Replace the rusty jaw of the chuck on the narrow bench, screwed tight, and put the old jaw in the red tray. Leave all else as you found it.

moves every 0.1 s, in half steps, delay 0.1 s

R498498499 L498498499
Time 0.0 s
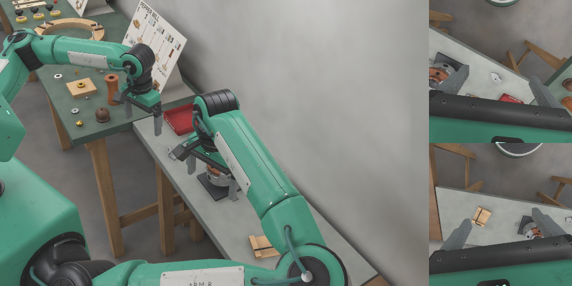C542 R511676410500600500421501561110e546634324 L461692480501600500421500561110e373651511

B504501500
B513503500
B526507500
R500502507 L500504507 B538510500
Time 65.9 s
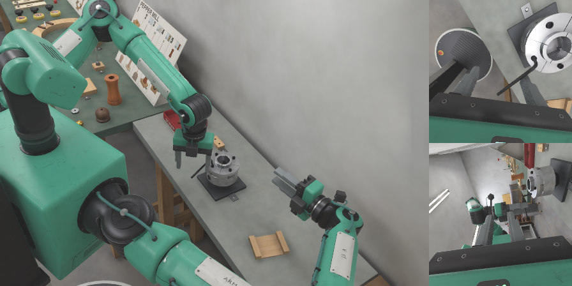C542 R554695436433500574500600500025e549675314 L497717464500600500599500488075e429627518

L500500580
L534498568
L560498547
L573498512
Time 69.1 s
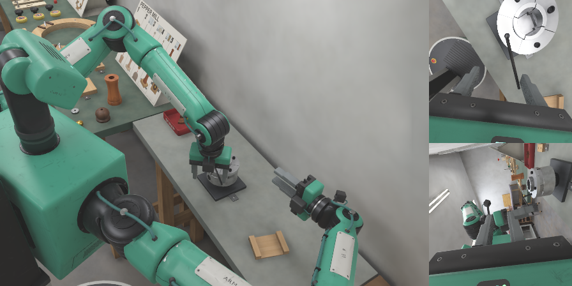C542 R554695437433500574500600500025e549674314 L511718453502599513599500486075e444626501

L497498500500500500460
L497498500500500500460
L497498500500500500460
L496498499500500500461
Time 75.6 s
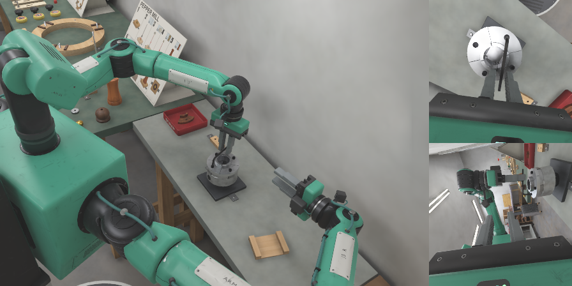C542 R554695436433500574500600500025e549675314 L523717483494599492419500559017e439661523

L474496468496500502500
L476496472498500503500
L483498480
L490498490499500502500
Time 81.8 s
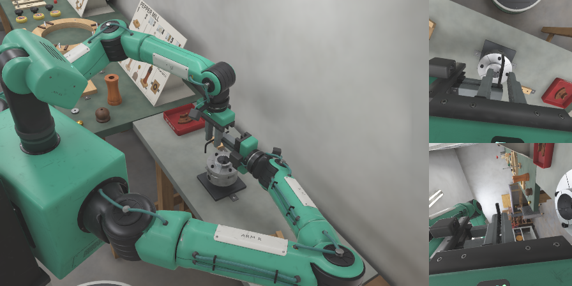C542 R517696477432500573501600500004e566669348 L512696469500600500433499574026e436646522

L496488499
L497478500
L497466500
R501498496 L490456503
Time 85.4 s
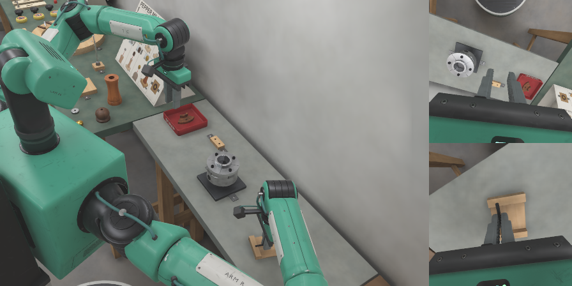C542 R552740410500600501476500597004e552673317 L482676487500600501433499574026e406638538

hold
R497500498
R497502498
R497504500
R497506500
R497508500
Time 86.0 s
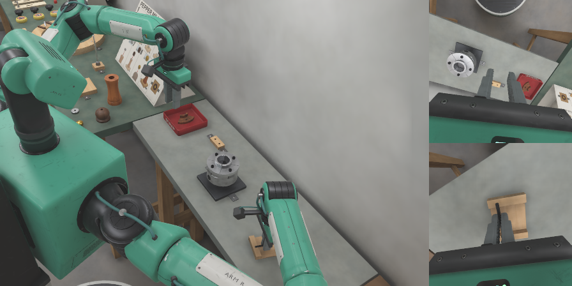C542 R552740410500600501476499597004e552673317 L482676487500600501433499574026e406638538

R496508499
R496508499
R498508499
R498508499
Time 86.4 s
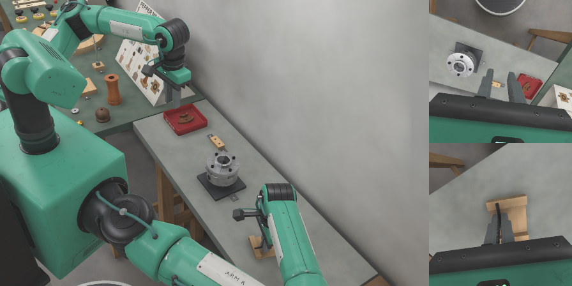C542 R552743410500600501476499597004e552673318 L482676487500600501433499574026e406638538

R497508500
R497508500
R497506500
R497498500
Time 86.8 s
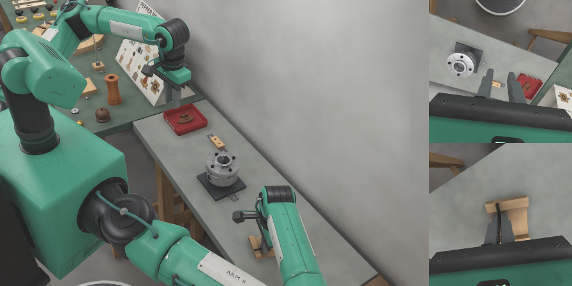C542 R552745410500600501476500597004e552673318 L482676487500600501433499574026e406638538

hold
R498498499
hold
hold
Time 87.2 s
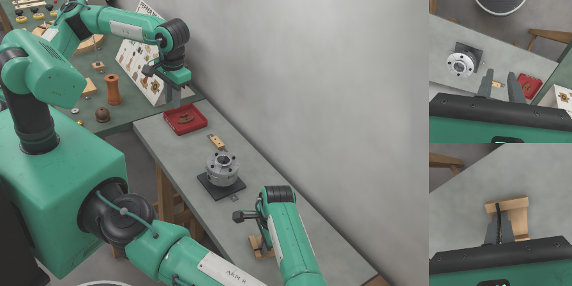C542 R552745410500600501476499597004e552673318 L482676487500600500433499574026e406638538

hold
R496498499500500500526
hold
hold
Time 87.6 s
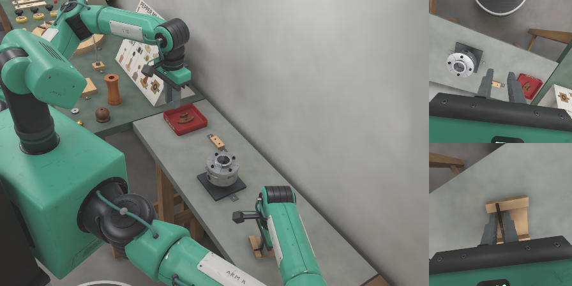C542 R552745410500600501476499597023e552673318 L482676487500600501433499574026e406638538

R498496499
hold
R498488499
R497476500
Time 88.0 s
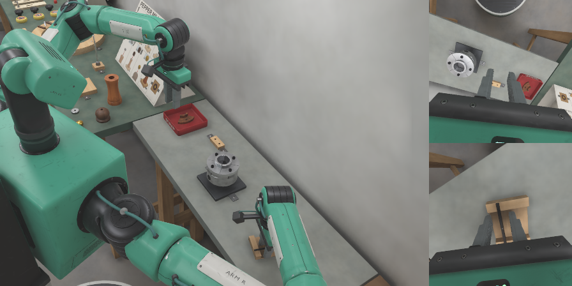C542 R552744410500600501476499597030e552673318 L482676487500600501433499574026e406638538

R497460500
R497446500
R497432498
R498424499
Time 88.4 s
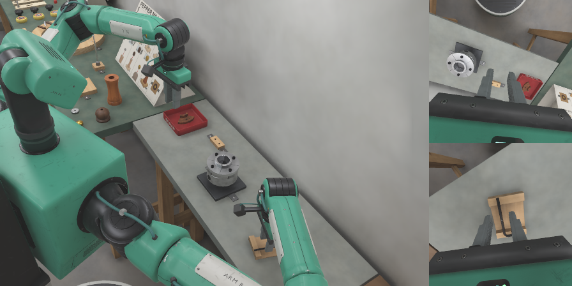C542 R552735410500600501476499597030e552673317 L482676487500600501433499574026e406638538

R498428499
R497440500
R496456499
R497470500
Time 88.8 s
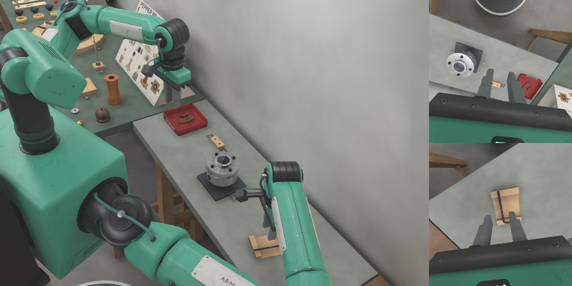C542 R552722410500600501476499597030e551672317 L482676487500600501433499574026e406638538

hold
hold
hold
hold
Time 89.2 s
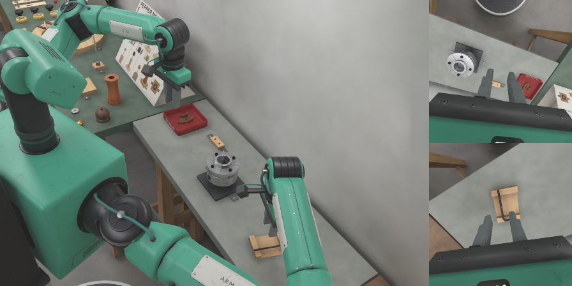C542 R552720410500600501476499597030e552672317 L482676487500600501433499574026e406638538

hold
hold
hold
hold
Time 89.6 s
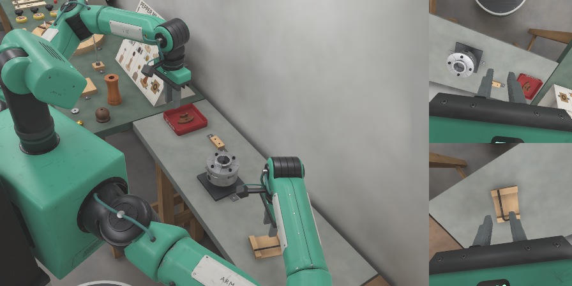C542 R552720410500600501476499597030e552672317 L482676487500600501433499574026e406638538

hold
hold
hold
hold
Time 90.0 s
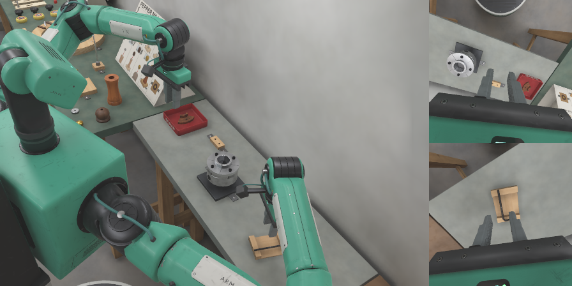C542 R552720410500600501476499597030e552672317 L482676487500600501433499574026e406638538

done
